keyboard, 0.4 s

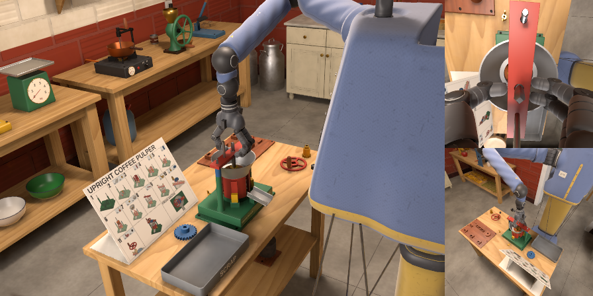R -14 824 1502, 1 100 0, 84 -1 -55, 40, tips 0 -32 158, 15 31 160, -15 31 160. Base. Camera 1057, -3 47 88, 100 6 0

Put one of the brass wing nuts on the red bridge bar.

> d1 r11 z9 thumb 0 -3 1 index 0 3 1 middle 0 3 1
